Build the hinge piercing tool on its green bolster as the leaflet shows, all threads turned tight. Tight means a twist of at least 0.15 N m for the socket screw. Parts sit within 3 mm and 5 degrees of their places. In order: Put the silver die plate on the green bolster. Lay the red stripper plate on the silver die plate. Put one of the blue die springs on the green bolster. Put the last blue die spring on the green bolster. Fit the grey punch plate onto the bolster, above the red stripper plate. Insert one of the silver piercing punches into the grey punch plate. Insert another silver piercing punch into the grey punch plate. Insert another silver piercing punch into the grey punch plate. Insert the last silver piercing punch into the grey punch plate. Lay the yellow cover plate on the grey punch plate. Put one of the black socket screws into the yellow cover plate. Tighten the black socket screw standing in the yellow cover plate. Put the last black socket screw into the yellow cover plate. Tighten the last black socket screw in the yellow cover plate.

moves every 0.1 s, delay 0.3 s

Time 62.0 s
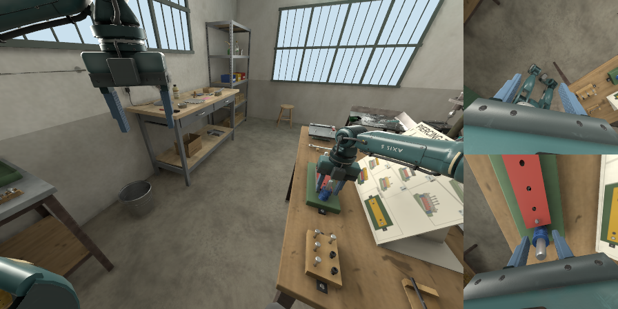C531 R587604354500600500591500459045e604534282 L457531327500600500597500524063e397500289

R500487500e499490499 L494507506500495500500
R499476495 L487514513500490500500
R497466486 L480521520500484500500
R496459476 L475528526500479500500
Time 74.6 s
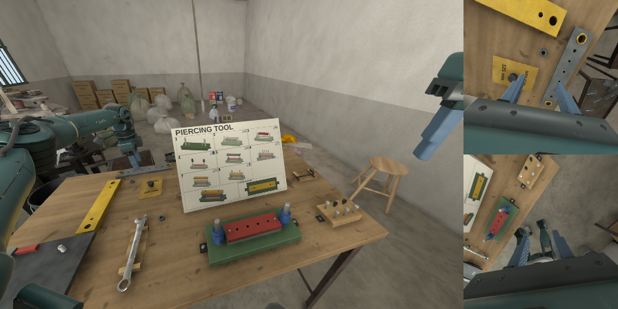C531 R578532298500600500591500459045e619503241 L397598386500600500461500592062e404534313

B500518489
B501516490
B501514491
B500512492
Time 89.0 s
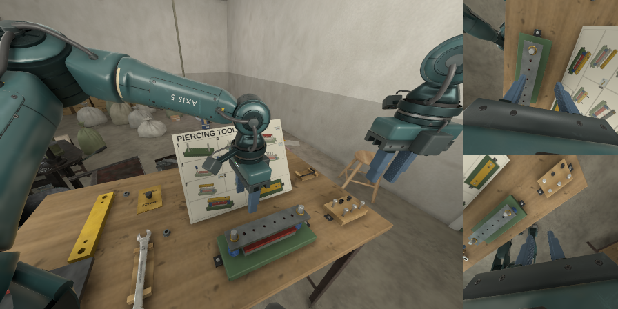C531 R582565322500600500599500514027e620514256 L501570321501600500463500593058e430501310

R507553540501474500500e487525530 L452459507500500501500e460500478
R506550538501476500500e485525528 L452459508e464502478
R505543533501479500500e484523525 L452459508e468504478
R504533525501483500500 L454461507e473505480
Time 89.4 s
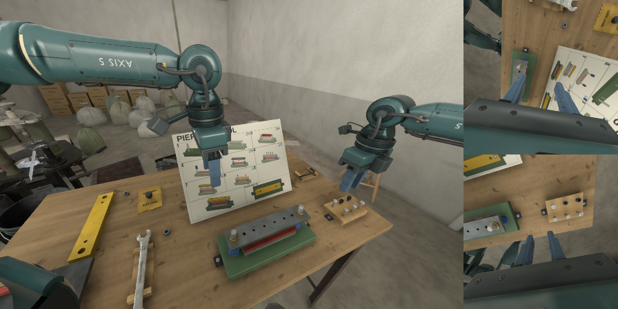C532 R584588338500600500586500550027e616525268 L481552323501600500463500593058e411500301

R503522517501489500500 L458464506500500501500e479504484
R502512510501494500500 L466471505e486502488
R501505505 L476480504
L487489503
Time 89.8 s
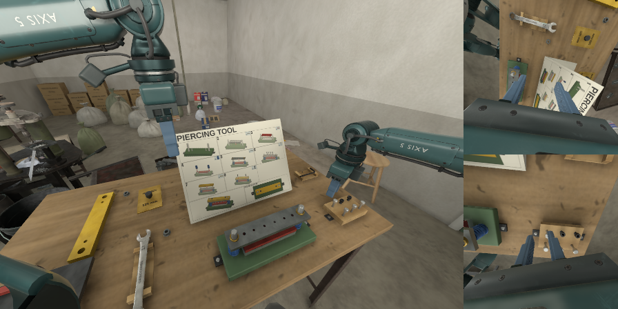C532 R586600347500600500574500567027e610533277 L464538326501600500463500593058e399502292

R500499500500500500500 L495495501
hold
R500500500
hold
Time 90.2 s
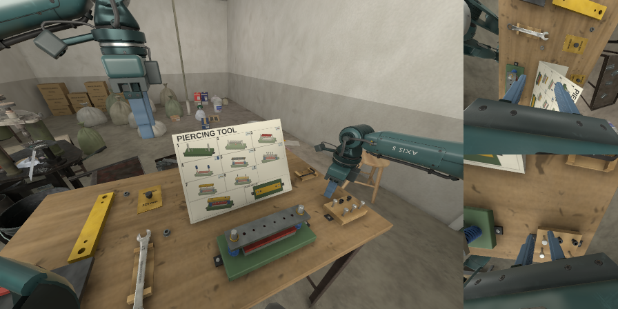C532 R586601348500600500573500569027e609533277 L457532327500600500463500593058e396502290

hold
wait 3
R507504494
R514508490
R514513491
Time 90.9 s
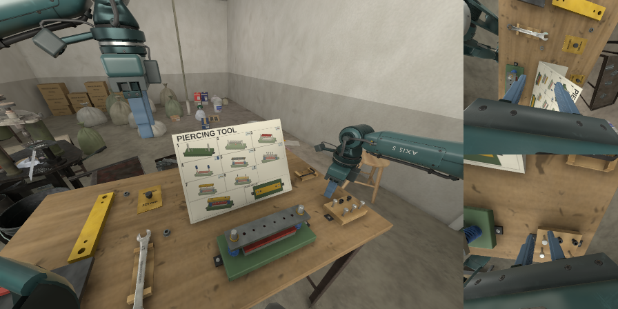C531 R586601348500600500573500569027e609533277 L457532327500600500463500593058e396502290

R508515495
R503510497
R500503499
L500500500
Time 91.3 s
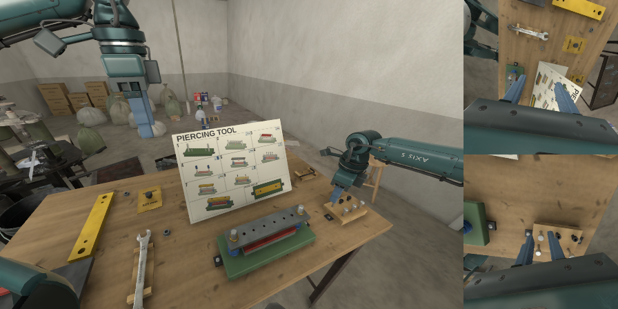C532 R591607345500600500573500569027e613536274 L457532327500600500463500593058e396502290

hold
R500500500500500500472
hold
hold
hold
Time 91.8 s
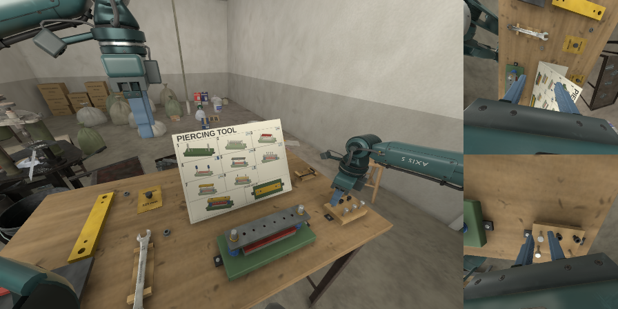C532 R591607344500600500573500569025e613536274 L457532327500600500463500593058e396502290

hold
hold
R500499500
R500491500
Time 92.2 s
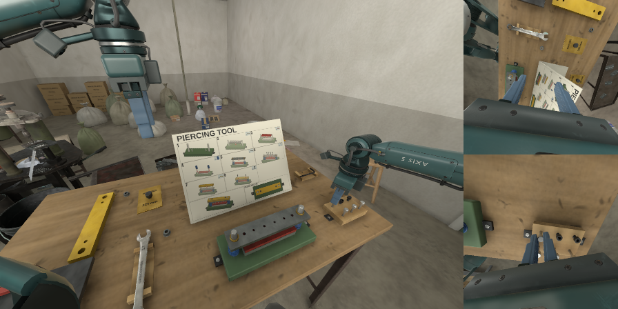C531 R591607344500600500573500569011e613536274 L457532327500600500463500593058e396502290

R500482500
R497472499500498500500
R492467496500494500500
R481469491500488500500
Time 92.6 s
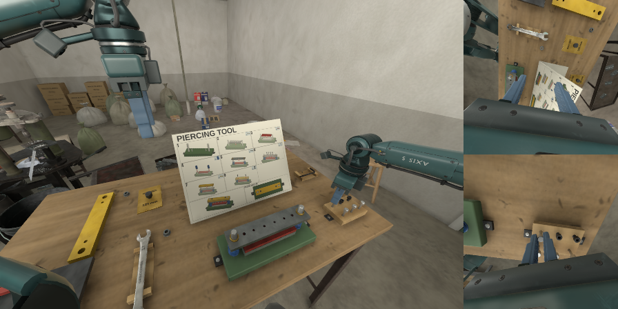C532 R591605344500600500573500569011e613534274 L457532327500600500463500593058e396502290

R470474486500481500500
R460474482500474500500
R454472479499470500500
R451471477499469500500e491482503
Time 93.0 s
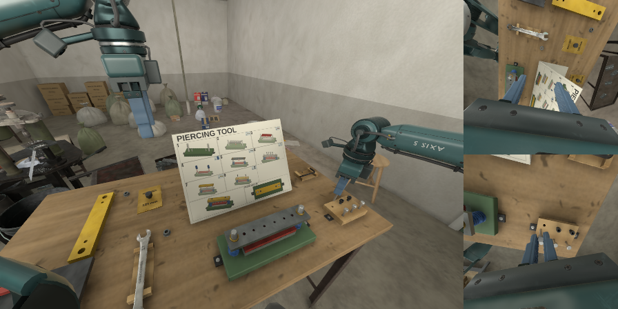C531 R585592342500600500563500577011e613528272 L457532327500600500463500593058e396502290

R450473477500468500500
R449478477500468500500
R450486477499468500500
R454496480499470500500
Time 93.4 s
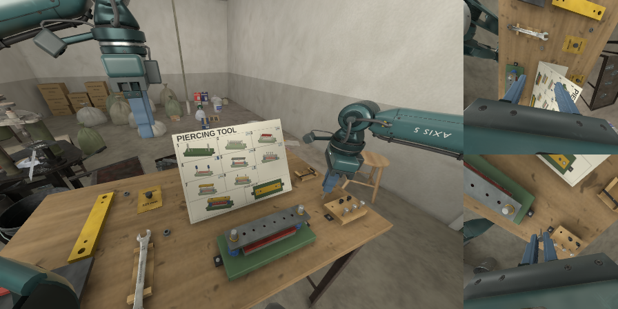C532 R565580333500600500524500597011e610521273 L457532327500600500463500593058e396502290

R460505482500474500500
R470516487500481500500
R481523492500488501500
R492523496e497507505
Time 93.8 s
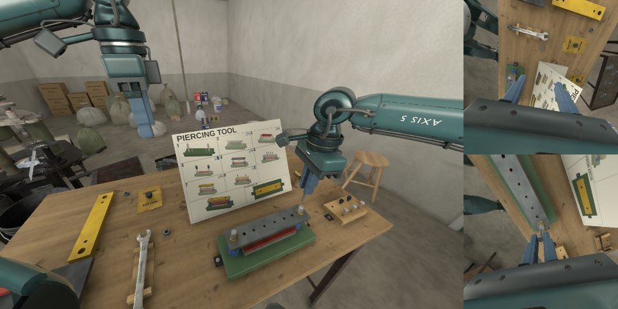C531 R545575324500600500478500598011e603520278 L457532327500600500463500593058e397502290

R498518499
R500510500500500500500
hold
hold
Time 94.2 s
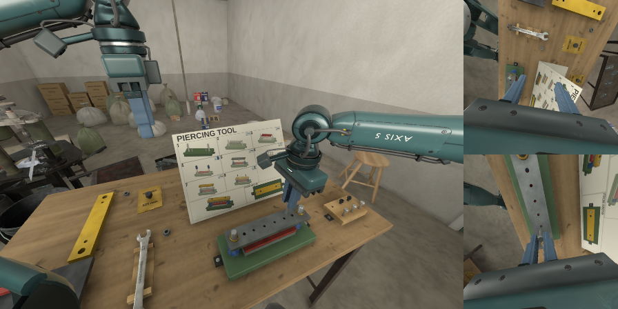C532 R538584321500600500464500593011e602523281 L457532327500600500463500593058e396502290

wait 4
R500501501
R500503502
R500505501
R500505500
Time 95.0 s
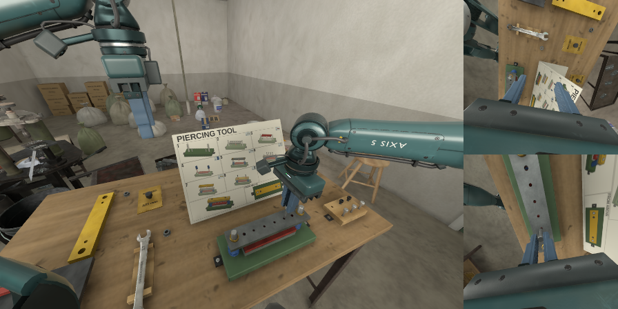C531 R538586321500600500464500593011e602523281 L457532327500600500463500593058e396502290

R500505500
R500506500
R500506500
R500505500
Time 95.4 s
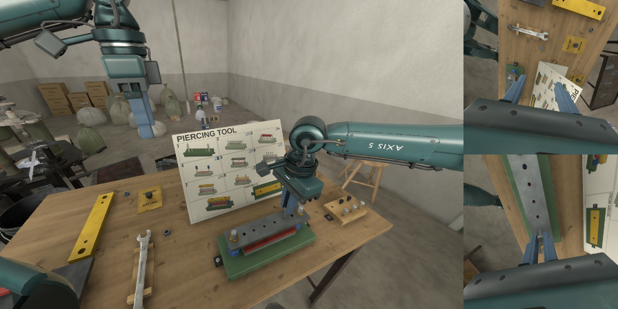C531 R538588321500600500464500593011e601524281 L457532327500600500463500593058e396502290

R500505500
R500505500
R500506500
R500506500
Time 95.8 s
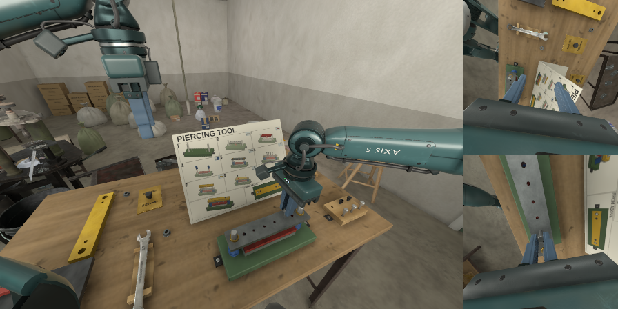C531 R538591321500600500464500593011e602526282 L457532327500600500463500593058e396502290

R500505500
R500505500
R500505500
R500505500
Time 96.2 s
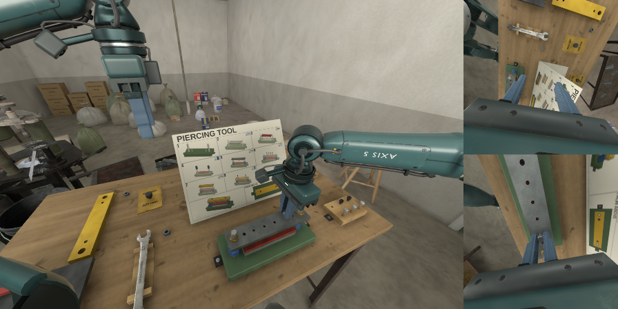C531 R538593321500600500464500593011e602527282 L457532327500600500463500593058e396502290

R499505501
R500505500
R500505500
R500506500
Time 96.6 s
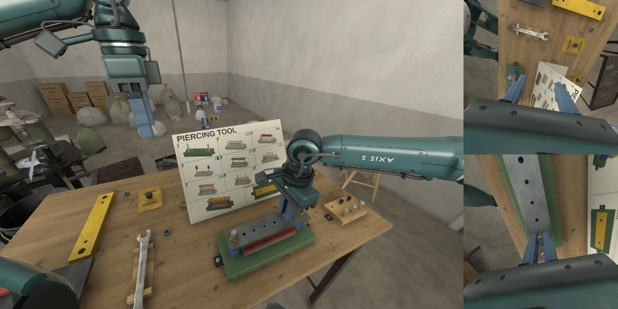C531 R538595321500600500464500593011e601528283 L457532327500600500463500593058e396502290

R500506500
R500505500
R500504500
hold
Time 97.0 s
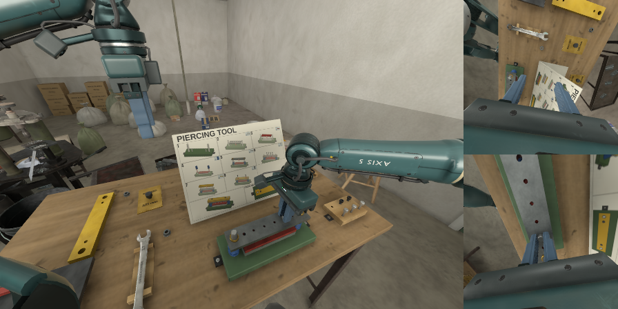C531 R538597321500600500464500593011e601529283 L457532327500600500463500593058e396502290

R500500500
hold
hold
hold
hold
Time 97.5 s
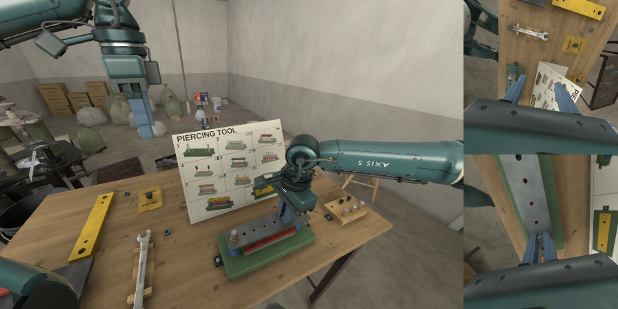C531 R538597321500600500464500593011e601529283 L457532327500600500463500593058e396502290

hold
R500500500500500500517
hold
hold
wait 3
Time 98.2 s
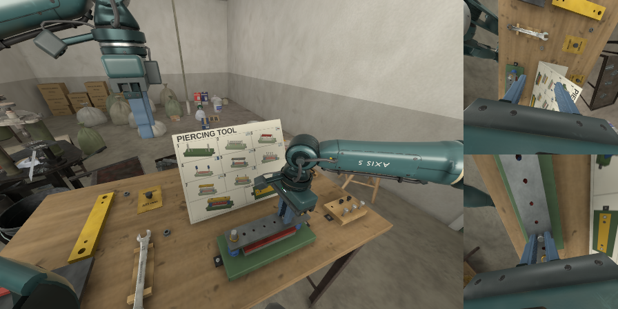C531 R538597321500600500464500593024e601529283 L457532327500600500463500593058e396502290

R500495500
R500485500
R505478502
R513476504
R527480507
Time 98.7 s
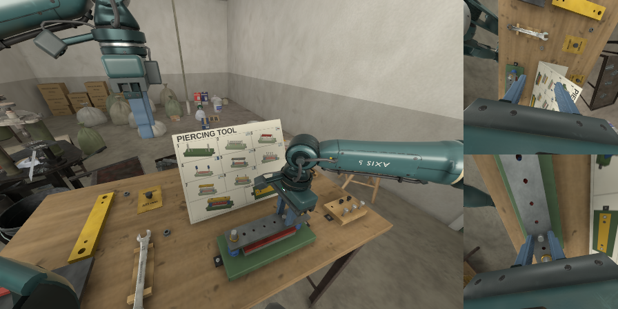C532 R537596321500600500464500593028e601528282 L457532327500600500463500593058e396502290

R542489511
R554499515
R560508517
R562514517e521511481
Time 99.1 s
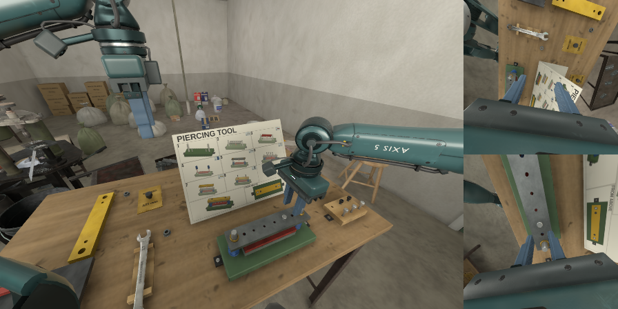C531 R546587323500600500464500593028e608526277 L457532327500600500463500593058e397502290

R562518517e517509483
R561518518
R561518518
R559518517501500500500
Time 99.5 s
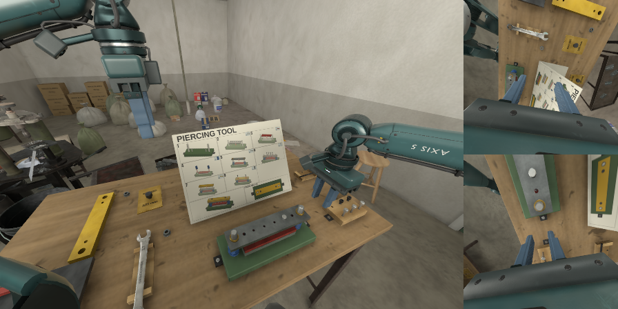C531 R571591330500600500464500593028e617530269 L457532327500600500463500593058e396502290

R554516515
R542512512
R529509509
R516505506
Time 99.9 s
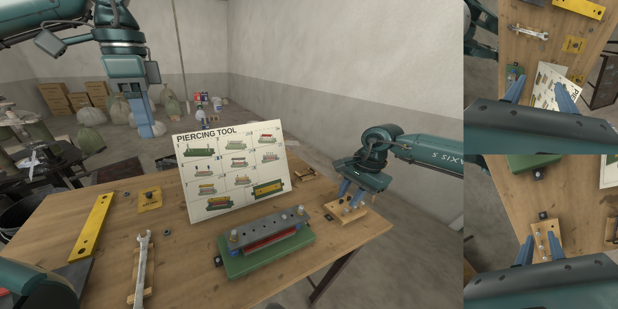C532 R597599338499600500464500593028e620536266 L457532327500600500463500593058e396502290

hold
hold
hold
hold
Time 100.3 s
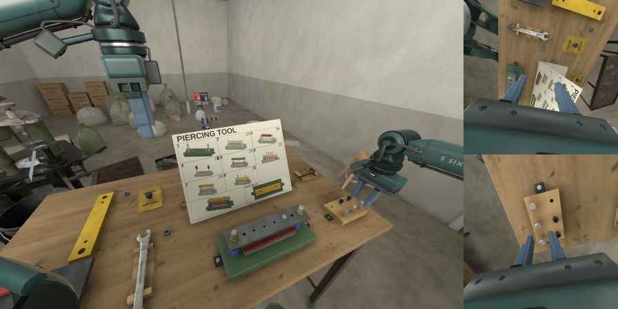C532 R609602341500600500464500593028e620538267 L457532327500600500463500593058e396502290

R500500500
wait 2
R508504502
R514509504
R512513504
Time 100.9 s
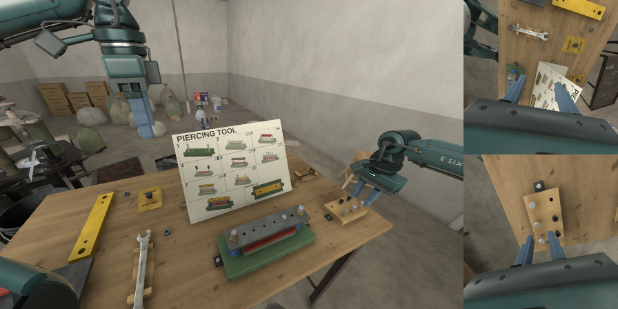C531 R608602341500600500464500593028e620537267 L457532327500600500463500593058e396502290

R507514503
R503510501
hold
hold
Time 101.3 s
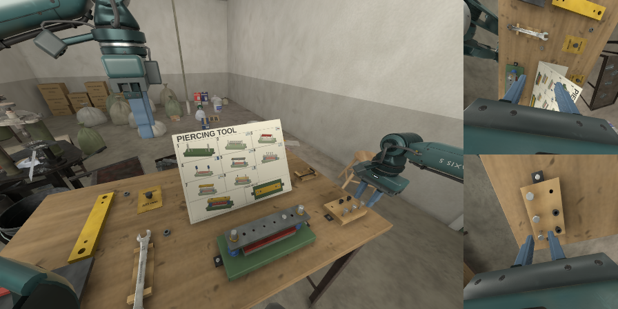C532 R613606342500600500464500593028e619540268 L457532327500600500463500593058e396502290

hold
R500500500500500500472
hold
hold
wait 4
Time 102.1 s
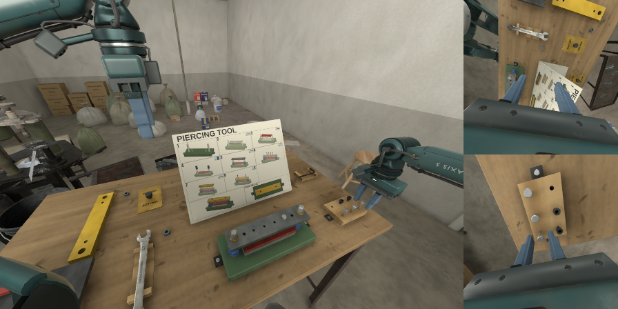C531 R613608342500600500464500593028e619540268 L457532327500600500463500593058e396502290

hold
R500498500
R500490500
R499480500
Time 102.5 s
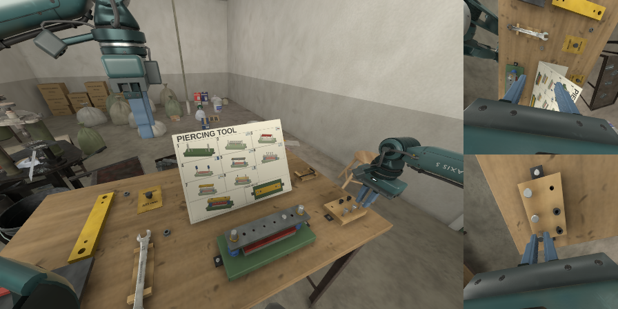C531 R613608342500600500464500593011e619540268 L457532327500600500463500593058e396502290

R495470499
R489465496
R477468493e501482495
R464475489e500483497
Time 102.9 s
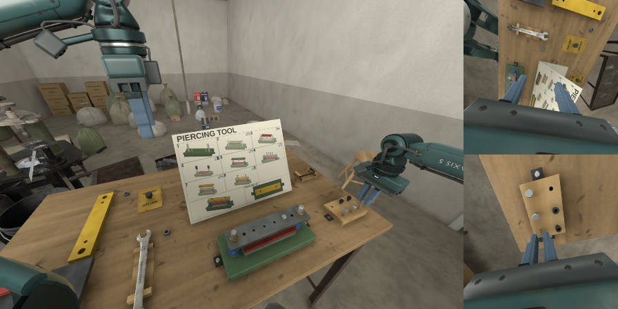C532 R613602342500600500464500593011e619537267 L457532327500600500463500593058e396502290

R452480485499500500500
R444482483
R440482483
R439482483
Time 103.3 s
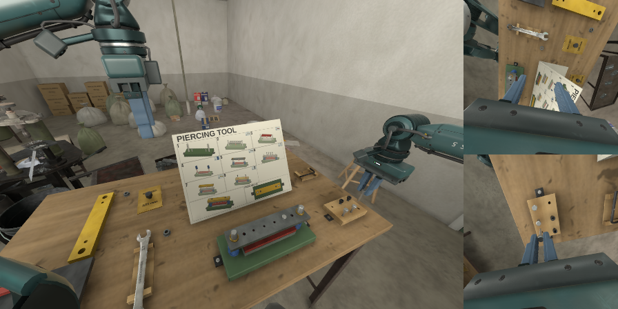C531 R598588338500600500464500593011e619530265 L457532327500600500463500593058e396502290

R439482482
R440484482e483484514
R439487482
R439491482
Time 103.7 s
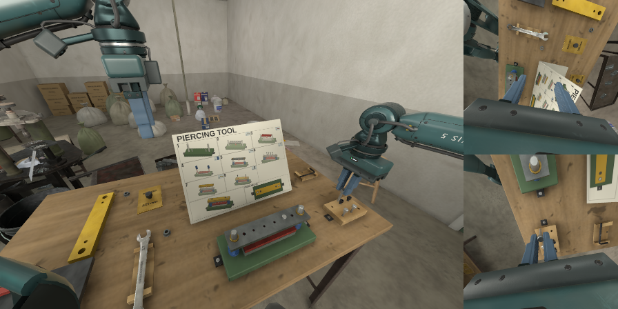C531 R575581331500600500464500593011e616526269 L457532327500600500463500593058e396502290

R439497483500500500500
R443505483
R453512486
R467517490
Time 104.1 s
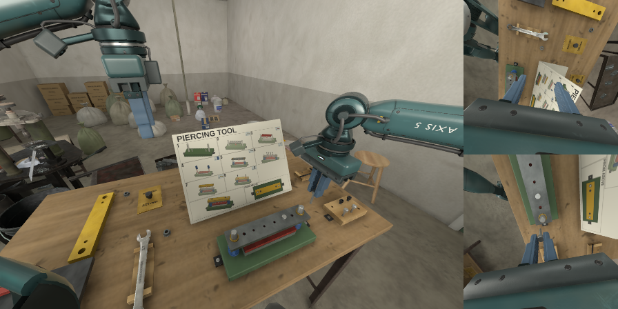C531 R549576324500600500464500593011e606520277 L457532327500600500463500593058e397502290

R482519496
R493518499
R499512500
hold
